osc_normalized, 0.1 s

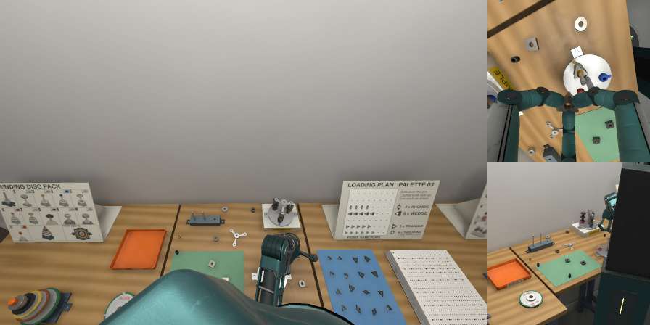R 335 136 969, 0 0 -100, -100 6 0, 15, tips 0 -16 136, 13 8 136, -14 8 136. Base. Head 50 46. Camera 82 61 1729, 45 53 -72, 76 -65 0

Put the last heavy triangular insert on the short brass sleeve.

[-0.017, -0.048, 0.006, -0.003, 0.004, 0.054, 1.00, 0.000, 0.000, 0.000, 0.000, 0.000, 0.000, 0.000, 0.000, 0.000, 0.000, 0.000, 0.000, 0.000, 0.000]
